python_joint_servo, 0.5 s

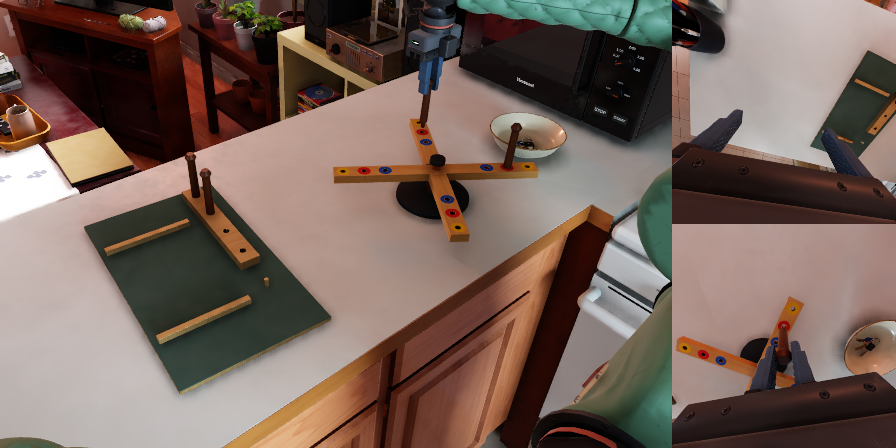R joints 121 59 -108 101 -74 95 40, 753 -400 1096, 0 0 -100, -1 -100 0, 20. L joints 132 52 -117 75 112 -103 19, 826 523 1244, 0 0 -100, 0 -100 0, 110. Torso joints 556. Camera 44 547 1655, 56 -55 -62, -69 -73 2
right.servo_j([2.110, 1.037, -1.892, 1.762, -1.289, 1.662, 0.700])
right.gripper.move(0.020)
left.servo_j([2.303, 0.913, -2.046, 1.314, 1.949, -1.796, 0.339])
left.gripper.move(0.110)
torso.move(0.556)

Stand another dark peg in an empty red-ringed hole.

right.servo_j([2.092, 1.040, -1.898, 1.773, -1.311, 1.650, 0.704])
right.gripper.move(0.010)
